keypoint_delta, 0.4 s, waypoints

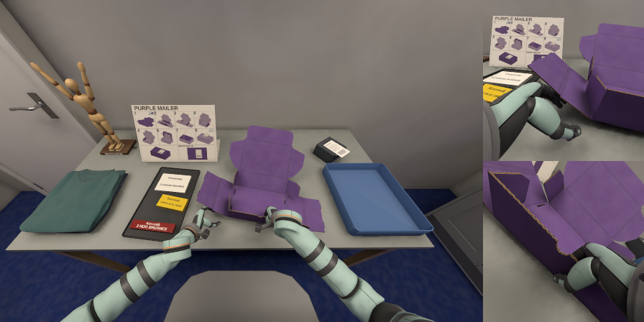R 100 657 261, -18 98 -10, 9 11 99, 0, tips 14 32 103, 18 43 104, 4 43 105. L -103 639 278, 66 68 31, 39 3 -92, 46, tips 13 -10 104, 18 -68 105, 4 -69 105. Base. Head 0 45. Camera 685, 0 74 67, 100 0 0

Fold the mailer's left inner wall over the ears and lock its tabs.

R499522489500502514500500514t503523488i498483491m500499500 L509465518472526476507511475t500499500i500500500m500500500 B500500500 E500501
